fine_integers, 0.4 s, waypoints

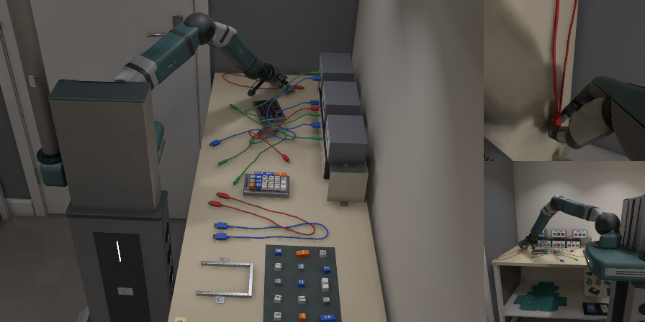R 654 -491 21, 10 -76 -65, 99 13 0, 4, tips 17 34 125, 16 60 125, 7 46 62. Base. Camera -1376 -426 1184, 80 5 -60, 6 -100 0
65374,-49077,2086,15772,17984,-7297,381,1740,3402,12454,1555,6012,12521,682,4554,6238,0,0,0

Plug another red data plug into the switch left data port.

65378,-49080,1270,15807,17984,-7281,0,1640,4502,12154,1755,4912,12221,679,4558,6232,3,0,0
